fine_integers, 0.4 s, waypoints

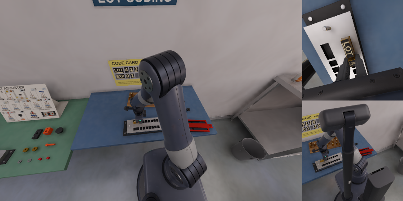R 381 184 45, 0 0 -100, 100 -1 0, 15. Base. Head -6 50. Camera 17 146 713, 63 -7 -77, -11 -99 0
38097,18427,4541,-22276,-22150,-55,1517,0,0,0,-1088,8795

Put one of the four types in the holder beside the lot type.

38115,18414,4414,-22281,-22151,-48,3014,-3,0,-2,-1092,8794
